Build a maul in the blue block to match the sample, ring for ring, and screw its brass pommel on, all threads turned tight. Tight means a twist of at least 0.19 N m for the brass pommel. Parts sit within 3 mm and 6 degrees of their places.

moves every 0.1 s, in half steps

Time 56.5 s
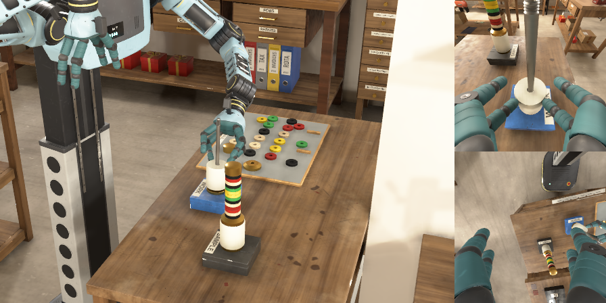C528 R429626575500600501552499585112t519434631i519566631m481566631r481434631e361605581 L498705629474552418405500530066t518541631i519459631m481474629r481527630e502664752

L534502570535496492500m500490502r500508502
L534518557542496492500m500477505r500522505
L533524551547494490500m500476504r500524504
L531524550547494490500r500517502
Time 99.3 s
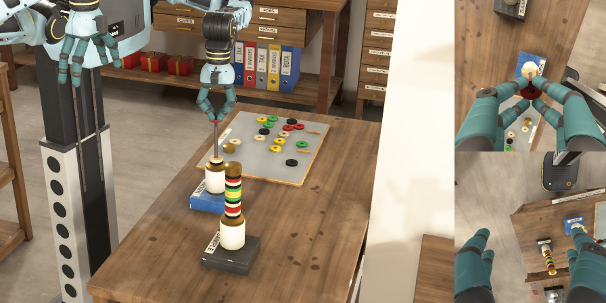C528 R430626576500600500552500586112t519434631i519566631m481566631r481434631e361605581 L497674625499599488400500510004t520510629i519490630m481492629r481510630e509628707

L498522508
L499522506
L500524504500500500500
L499526502503500499500
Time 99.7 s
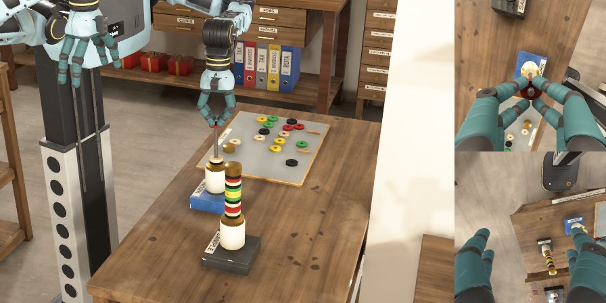C528 R429626576500600500552500585112t519434631i519566631m481566631r481434631e361605581 L497677625499599488400500510004t520510629i519490630m481492629r481510630e509630707

L497536501507500500500e490504485
L498550499510500499500
L498566499513500498500
L498574499514500499500
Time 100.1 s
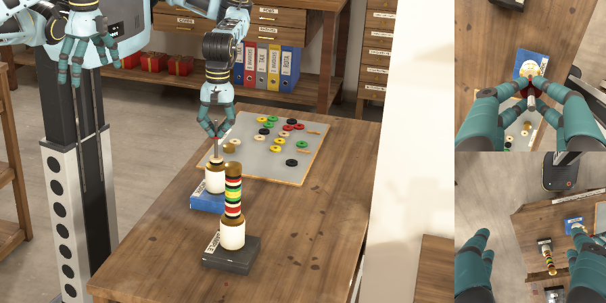C528 R429626576500600500552500585112t519434631i519566631m481566631r481434631e361605581 L497687625499600494400500509004t520510629i519490630m481492629r481510630e506632704

L498562499512500500500
L499542502507500500500
L499520502
L498508503501500498500
